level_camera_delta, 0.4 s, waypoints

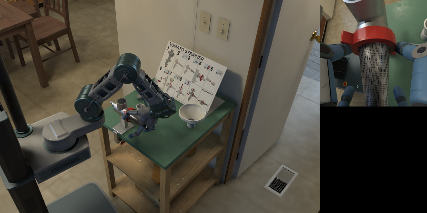R -123 1150 1190, -62 71 32, 76 65 1, 117, tips 0 -62 157, 63 0 159, 0 74 157, -74 0 158. Base. Camera 2031, 0 66 75, 100 0 0

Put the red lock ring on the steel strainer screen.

R499501501500500500527t500477499i520500499m500513501r487500501 B500500500
